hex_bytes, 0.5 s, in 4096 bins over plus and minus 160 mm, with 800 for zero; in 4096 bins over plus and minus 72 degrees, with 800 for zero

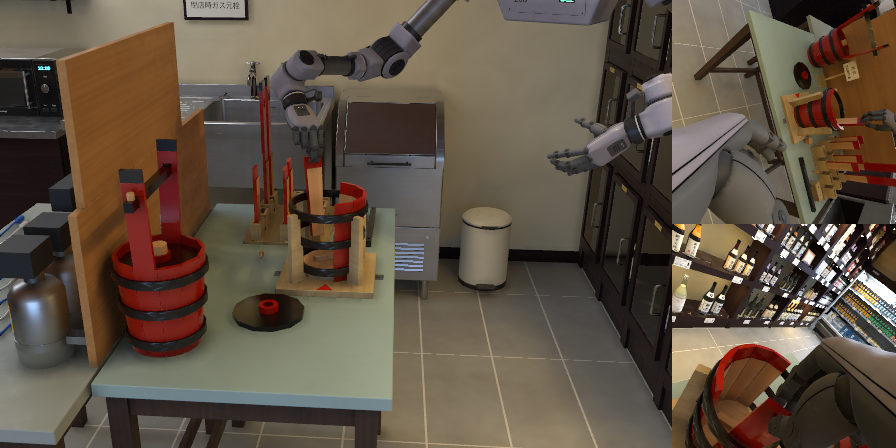R -58 512 1770, 6 99 -14, 42 -15 -90, 3, tips 15 37 123, 21 56 125, 5 56 124, -12 42 56, -28 39 51. L 543 432 1646, -59 8 81, 56 -67 48, 96, tips 15 12 123, 26 -105 124, 5 -106 125, -16 -106 122, -40 -102 103. Base. Camera 795, 0 37 93, 100 0 0

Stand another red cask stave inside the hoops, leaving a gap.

8047F197E8277F87FCFFF8027F380D8008008008007F07F37FE80C7F47FD80C801800800800800800800000800800800800800800800800800800800800800800800800800800
